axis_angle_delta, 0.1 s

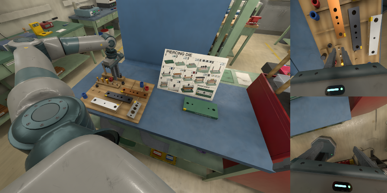R 439 -282 233, 0 0 -100, 0 -100 0, 128. L 456 646 119, -1 0 -100, -95 -30 1, 24. Base. Head 42 48. Camera 112 54 643, 49 44 -75, 67 -74 0

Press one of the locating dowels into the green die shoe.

right position: 0.0 0.0 0.0
left position: -0.4 1.7 -3.2; rotation: 0.05 -0.06 1.00 5.0
base: 0.0 0.0 0.0
